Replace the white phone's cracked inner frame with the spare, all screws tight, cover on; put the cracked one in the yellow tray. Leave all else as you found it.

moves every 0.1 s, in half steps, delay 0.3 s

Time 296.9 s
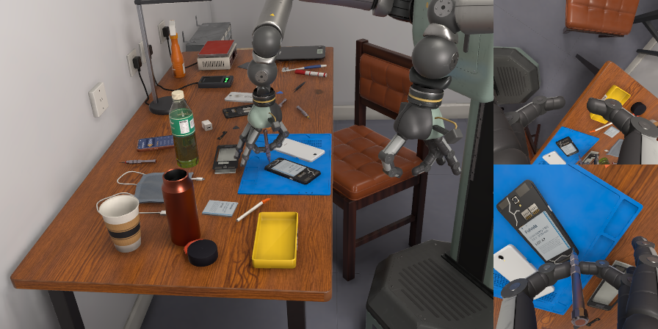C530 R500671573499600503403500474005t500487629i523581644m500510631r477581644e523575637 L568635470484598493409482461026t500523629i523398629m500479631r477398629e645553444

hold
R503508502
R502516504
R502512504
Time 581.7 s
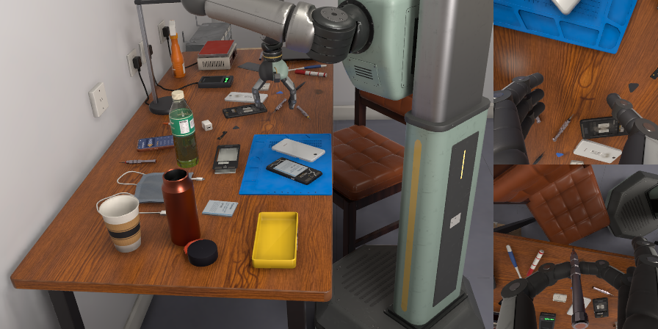C530 R586635721500600500514500401005t500487629i523581644m500510631r477581644e657550707 L509668646499600500400499497088t500553645i523448647m500448647r477448647e465568595

B494496521
B491494533
B489493544
B486491553
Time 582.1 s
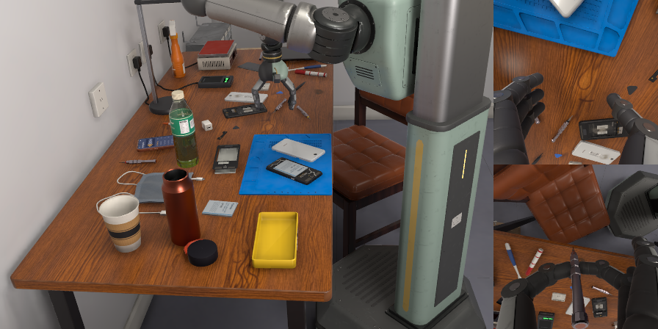C530 R583636720500600500517500401005t500487629i523581644m500510631r477581644e655550709 L509668643500600500400500493088t500553645i523448647m500448647r477448647e467569590

B484489561
B482487567
B481487572
B480486577
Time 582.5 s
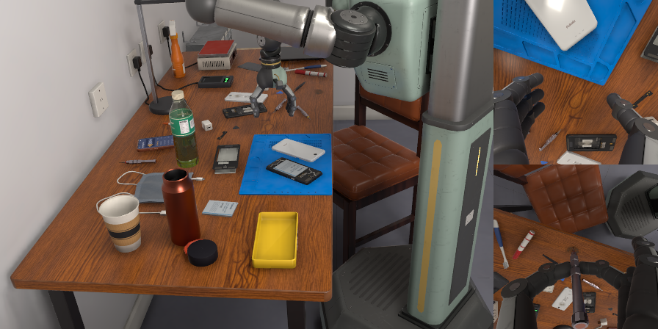C530 R566635712500600500534500406005t500487629i523581644m500510631r477581644e641550714 L508668623500600500403500476088t500553645i523448647m500448647r477448647e474569567

B480485578
B481485577
B481486576
B481487573
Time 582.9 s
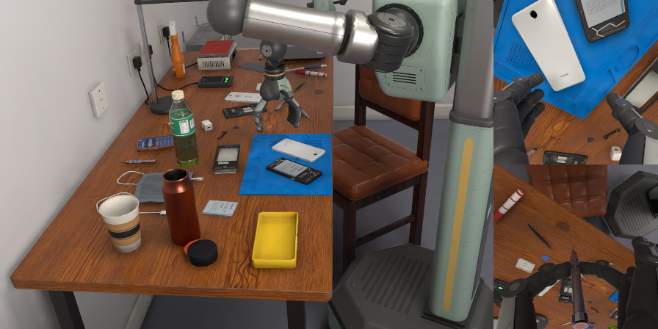C530 R550635700500600500552500415005t500487629i523581644m500510631r477581644e621550717 L511668601500600500410500457088t500553645i523448647m500448647r477448647e491569537

B482488568
B484489561
B487491551
B489492543
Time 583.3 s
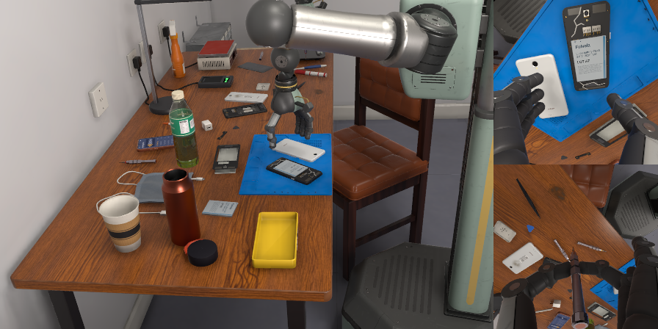C530 R535635684500600500570500429005t500487629i523581644m500510631r477581644e600550716 L519668578500600500422500438088t500553645i523448647m500448647r477448647e514569511

B492494532
B494497521
B497499510
hold
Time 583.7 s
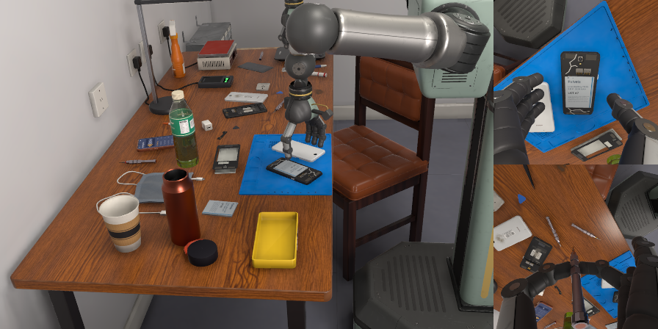C530 R528635673500600500579500438005t500487629i523581644m500510631r477581644e588550713 L526668566500600500431500428088t500553645i523448647m500448647r477448647e530569499

hold
hold
hold
hold
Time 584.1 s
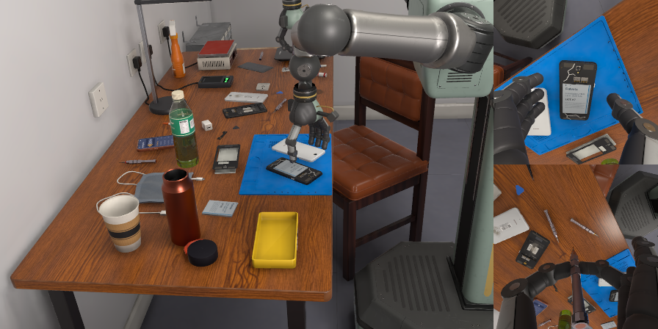C530 R527635671500600500580500440005t500487629i523581644m500510631r477581644e587550713 L527668564500600500432500427088t500553645i523448647m500448647r477448647e532569497

L502508497
L501518494500498500500
L500524493
L499520495502498501500
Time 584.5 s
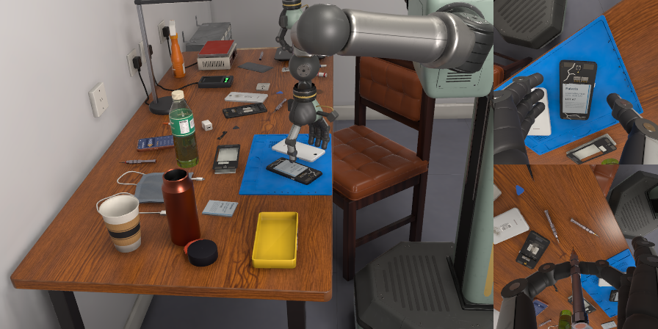C530 R528635672500600500580500440005t500487629i523581644m500510631r477581644e587550713 L527669564500600499432499427088t500553645i523448647m500448647r477448647e532569497

L502512497
hold
hold
L501498498
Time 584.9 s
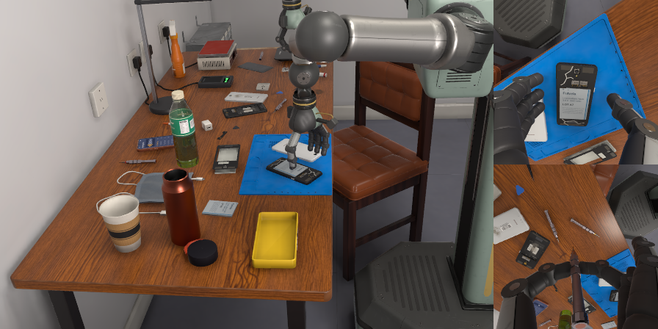C530 R527635672500600500580500440005t500487629i523581644m500510631r477581644e587550713 L527673563500600500433500426088t500553645i523448647m500448647r477448647e532572496

hold
hold
L499498497
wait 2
L500500500
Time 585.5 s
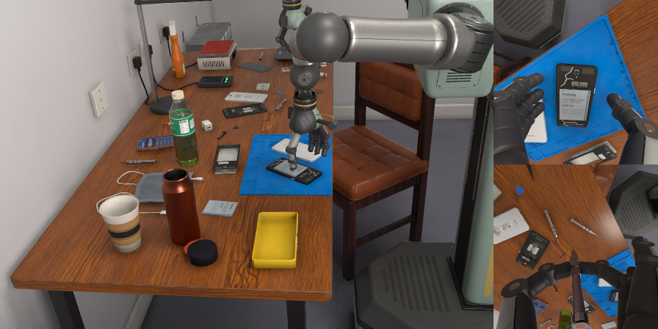C530 R528635672500600500580500440005t500487629i523581644m500510631r477581644e587550713 L527673563500600500433500426088t500553645i523448647m500448647r477448647e532572496

hold
hold
L503514499501500498500
L503530499504500498500
L503538499504500498500
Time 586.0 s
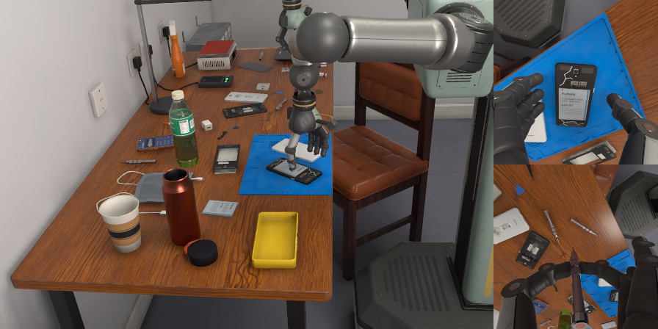C530 R528635672500600500580500440005t500487629i523581644m500510631r477581644e587550713 L526673563500600500433500426088t500553645i523448647m500448647r477448647e532572496

L503536499
L502526501503502499500
L502516501
L503512499500500500500
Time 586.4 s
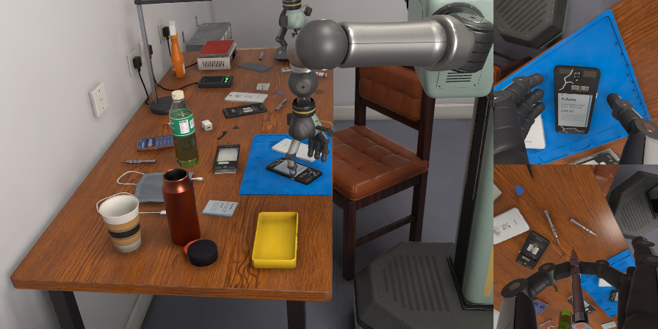C530 R528635671500600500580500440005t500487629i523581644m500510631r477581644e587550713 L527681563502600502433502426088t500553645i523448647m500448647r477448647e531578496

L503512499
L501508498
hold
hold
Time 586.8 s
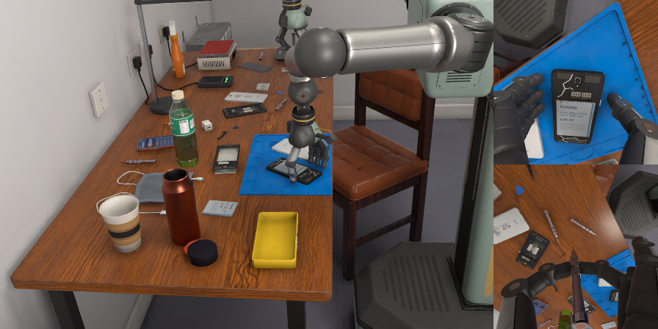C530 R528635672500600500580500440005t500487629i523581644m500510631r477581644e587550713 L527684564502600502433503426088t500553645i523448647m500448647r477448647e530580496

Lt500499500i500501500m500502500r500501500
Lt500495500i500504500m500505500r500504500
Lt500492500i500508500m500508500r500508500
Lt500489500i500510500m500510500r500510500
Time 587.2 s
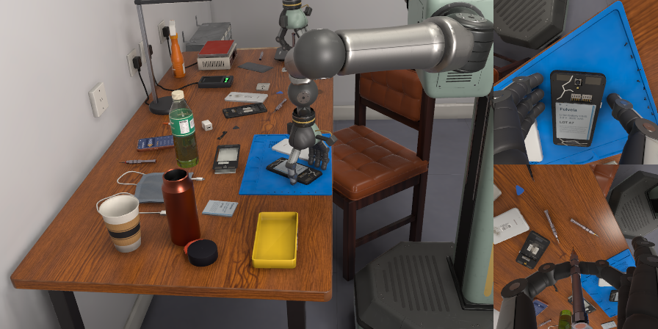C530 R528635672500600500580500440005t500487629i523581644m500510631r477581644e587550713 L527685564502600502433503426088t500553645i523448647m500448647r477448647e530580497

Lt500489500i500511500m500511500r500511500
Lt500490500i500505500m500505500r500505500
Lt500492500i500499500m500499500r500505500
Lt500502500i500501500m500501500r500501500
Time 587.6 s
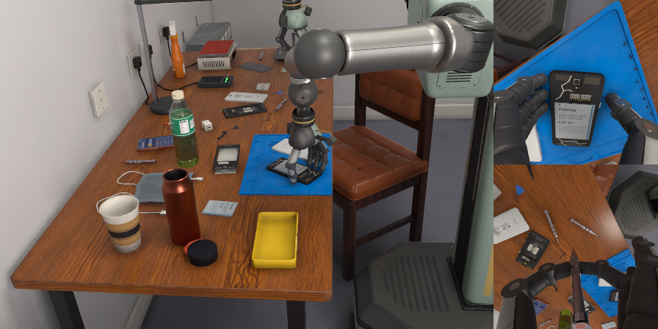C530 R528635671500600500580500440005t500487629i523581644m500510631r477581644e587550713 L526685563501600502433502426074t500549645i523457647m500457646r477456647e530580497

L503500499t500499500i500504500m500504500r500503500
hold
Lt500495500i500505500m500505500r500505500
hold
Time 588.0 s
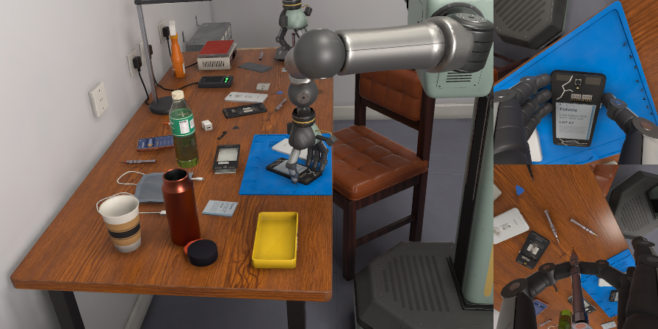C530 R528635672500600500580500440005t500487629i523581644m500510631r477581644e587550713 L527685564502600502433503426069t500546645i523459647m500459647r477459647e530580497

Lt500494500
hold
hold
L501498498
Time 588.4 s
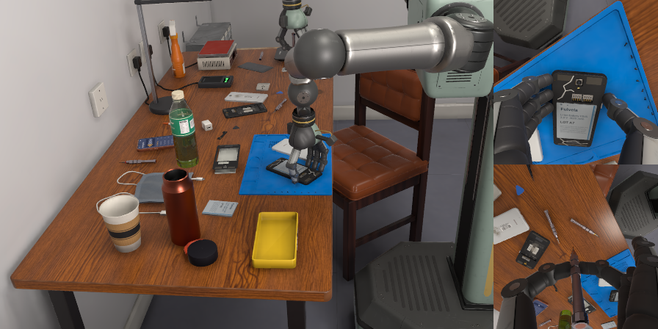C530 R528635672500600500580500440005t500487629i523581644m500510631r477581644e587550713 L527684564502600502433503426068t500546645i523461647m500461647r477461647e530580496

L501496498
L501494498
L501492498
L503486499i500504499m500504499r500504499
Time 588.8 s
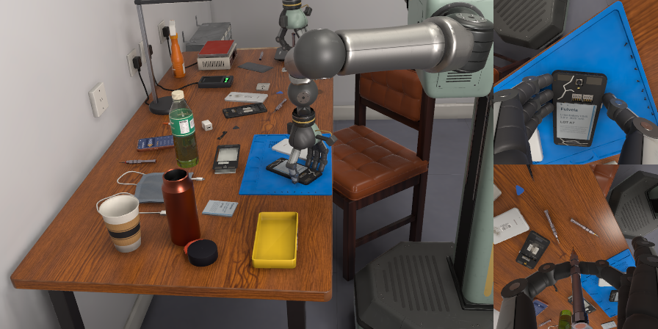C530 R528635672500600500580500440005t500487629i523581644m500510631r477581644e587550713 L527684564502600502433503426067t500546645i523461647m500461647r477461647e530580496

L503482499t500495499i500505499m500505499r500504499
L503480499t500495500m500504500r500504500e503484499
L501480498t500494500i500503500r500503500e503482499
L500484500t500498500i500498500m500498500r500498500
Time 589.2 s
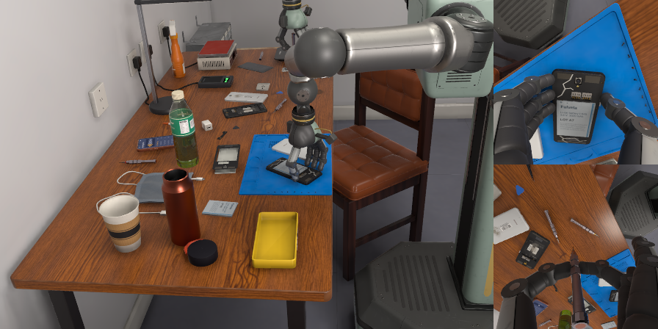C530 R528635672500600500580500440005t500487629i523581644m500510631r477581644e587550713 L527682563502600502433503426058t500541645i523465646m500465646r477465646e531578496

Lt500499500m500497500
L503498499
hold
L501498498
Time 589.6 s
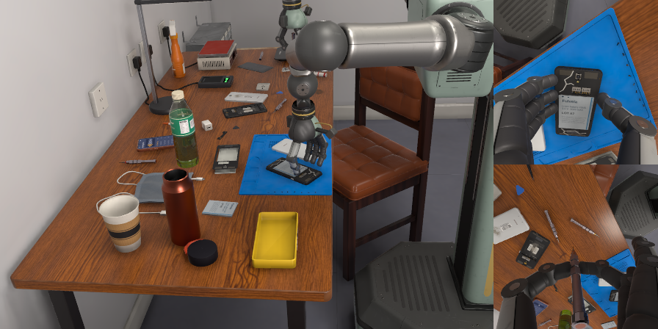C530 R528635672500600500580500440005t500487629i523581644m500510631r477581644e587550713 L527679564502600502433503426053t500537645i523466646m500467646r477466646e531576496

Lt500501500i500499500m500499500r500499500
L503504499t500504500i500495500m500495500r500496500
L502514497t500508500i500492500m500492500r500492500
L502512497t500511500i500489500m500489500r500490500
Lt500511500i500489500m500489500r500489500
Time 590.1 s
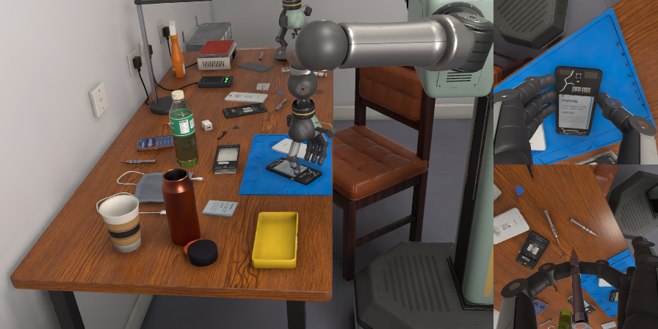C530 R528635672500600500580500440005t500487629i523581644m500510631r477581644e587550713 L527679564502600502433503426057t500538645i523464646m500464646r477463646e531576496

L501500498t500508500
hold
hold
hold
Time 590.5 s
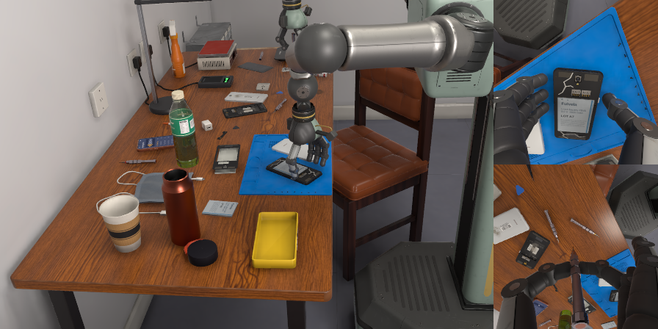C530 R528635672500600500580500440005t500487629i523581644m500510631r477581644e587550713 L527681563502600502433503426081t500550645i523451646m500451646r477451646e531577496

L503498499
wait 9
L501510498
L501520498500502500500
L501520498
L501512498
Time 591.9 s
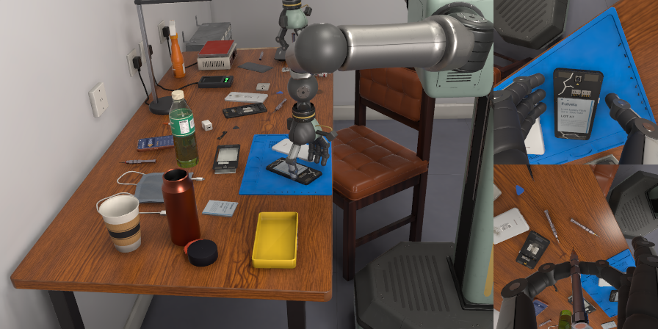C530 R528635672500600500580500440005t500487629i523581644m500510631r477581644e587550713 L527681563502600502433503426083t500551645i523450646m500450646r477450646e531578496

hold
Lt500501500
hold
hold
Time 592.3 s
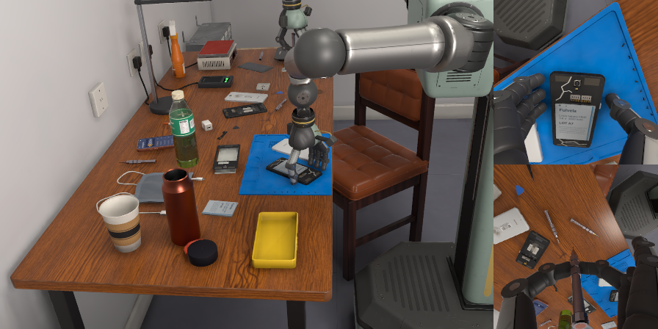C530 R528635672500600500580500440005t500487629i523581644m500510631r477581644e587550713 L527685563502600502432503427083t500551645i523450646m500450646r477450646e530580496

hold
L503500499500500500500
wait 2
Lt500498500i500503500m500503500r500502500
Lt500494500i500506500m500506500r500506500
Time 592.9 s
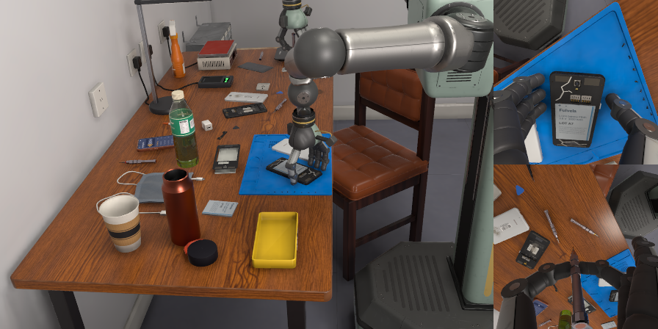C530 R528635672500600500580500440005t500487629i523581644m500510631r477581644e587550713 L527685563502600501432502427084t500552645i523450646m500450646r477450646e530579497

Lt500491500i500509500m500509500r500509500
Lt500488500i500506500m500506500r500511500
Li500506500m500506500r500505500
Lt500492500i500505500m500505500r500500501
Lt500502500i500502500m500502500r500502500
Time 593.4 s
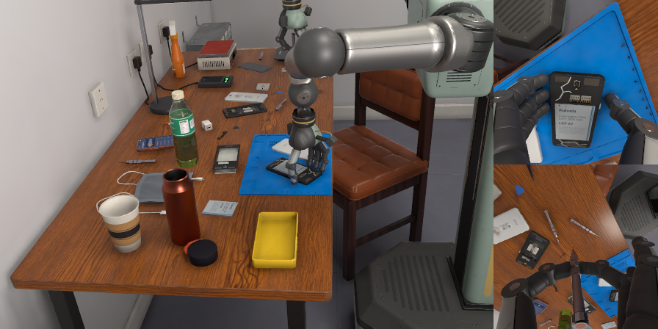C530 R528635671500600500580500440005t500487629i523581644m500510631r477581644e587550713 L527685563501600501432502427072t500547645i523458646m500458646r477458646e530579497

Lt500499500i500502500m500502500r500504500
hold
Lt500495500i500504500m500504500r500505500
hold
Li500504500m500504500
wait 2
L501498498
L501496498
L501496498
L501496498
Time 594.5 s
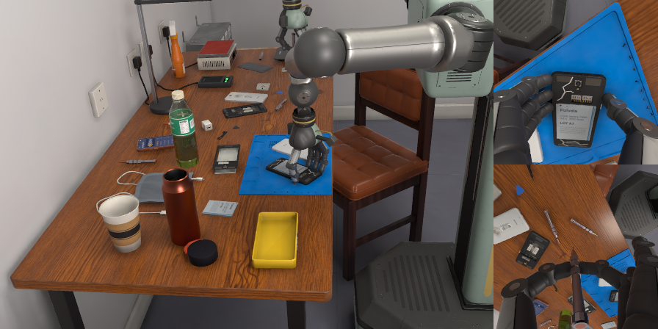C530 R528635672500600500580500440005t500487629i523581644m500510631r477581644e587550713 L527685563502600502432502427068t500546645i523460646m500460646r477460647e530579496

L501494498t500494500i500503500m500503500r500504500
L501494498i500503500m500503500
Lt500495500i500504500m500504500r500504500
Lt500495500
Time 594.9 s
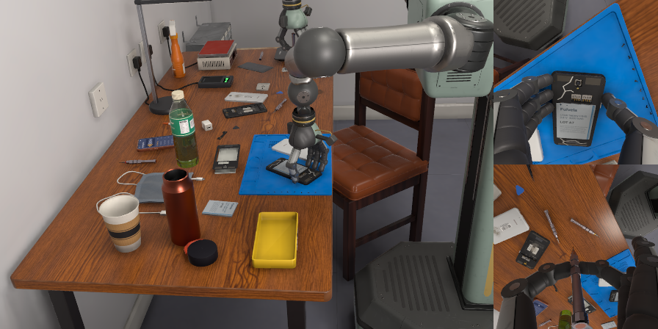C530 R528635672500600500580500440005t500487629i523581644m500510631r477581644e587550713 L527684563502600502432502427065t500544645i523461646m500461647r477462647e530579496

Lt500494500i500503500m500503500
hold
Lt500497500i500504500m500504500r500504500
Lt500499500m500503500
L502498501499500502500t500501500i500502500r500503500
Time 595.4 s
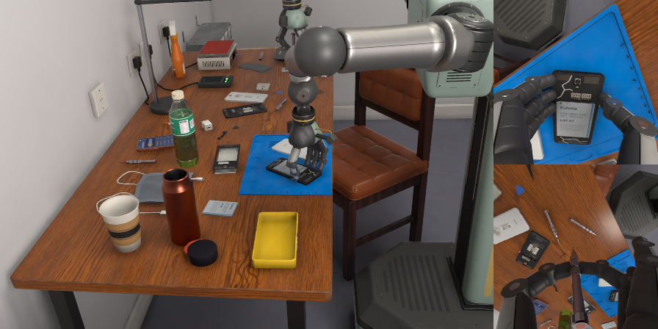C530 R528635672500600500580500440005t500487629i523581644m500510631r477581644e587550713 L527683563502600502432502427055t500538645i523465647m500466647r477466647e531579496

L501498503498498503500m500501500r500501500
L501498503498498503500t500502500
L502500501i500497500m500497500r500497500
L503502499499500502500t500499500
Lt500499500i500496500m500496500r500496500
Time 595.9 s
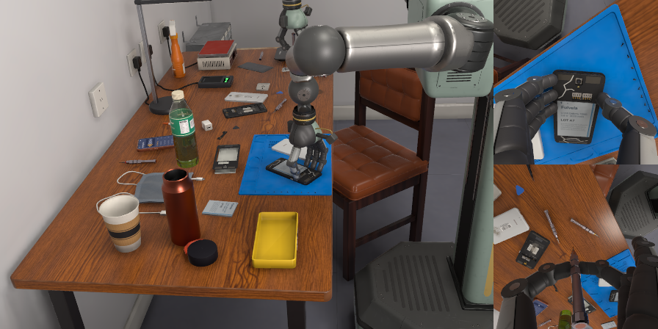C530 R528635672500600500580500440005t500487629i523581644m500510631r477581644e587550713 L527683563500600501433501426053t500538645i523467647m500467647r477467647e530578498

Lt500499500i500496500m500496500r500496500
Lt500501500i500496500r500496500
Lt500501500m500499500
Li500499500r500499500
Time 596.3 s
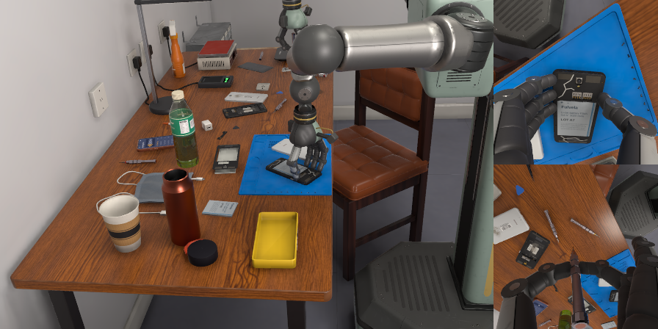C530 R528635672500600500580500440005t500487629i523581644m500510631r477581644e587550713 L527683564499600500433500426056t500538645i523465646m500464647r477465647e530578498

Lt500498500i500502500m500502500r500502500
Lt500495500i500505500m500505500r500506500
Lt500491500i500509500m500509500r500509500
Lt500488500i500511500m500502500r500511500
Lt500499500i500508500r500508500
Lt500496499i500500499m500501500r500501499
